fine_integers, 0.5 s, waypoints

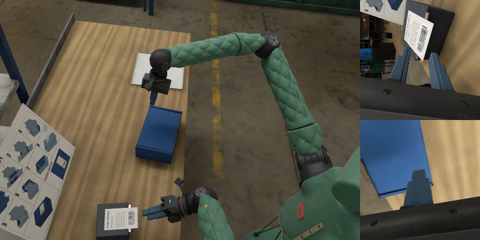R 779 -424 1041, 12 12 -99, 98 -17 10, 0. L 758 44 968, 88 11 -45, -45 -5 -89, 30. Base. Camera 738 487 2019, -6 -64 -76, -100 -2 10
77935,-42398,104090,-23762,-20155,-2617,0,75767,4383,96819,-16203,14381,-8776,3022,0,0,0

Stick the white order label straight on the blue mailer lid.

77862,-42272,104196,-23769,-20164,-2620,20,79887,4350,95235,-15943,14148,-8985,3027,9,1,0
